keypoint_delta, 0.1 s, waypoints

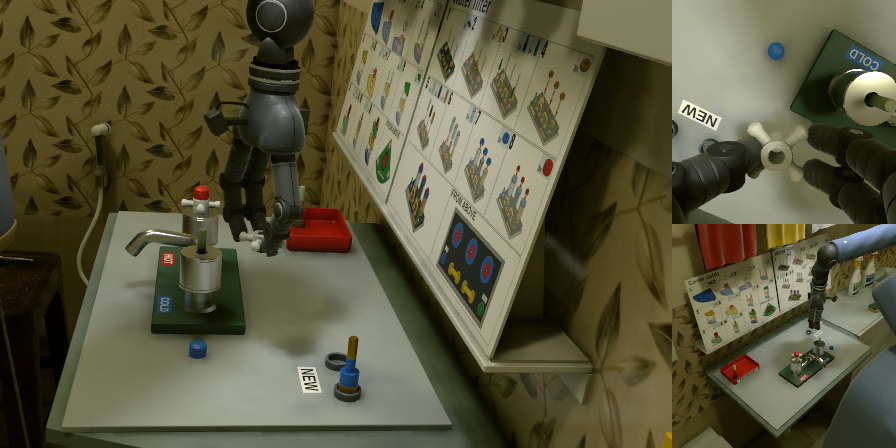R -59 353 964, -2 100 0, -55 -1 84, 30, tips 0 -27 176, 15 26 178, -15 25 178. Camera 510, 3 33 94, 100 -10 0

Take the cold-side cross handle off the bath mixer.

R519540491489499507515501489t500514496i500489497m500488496
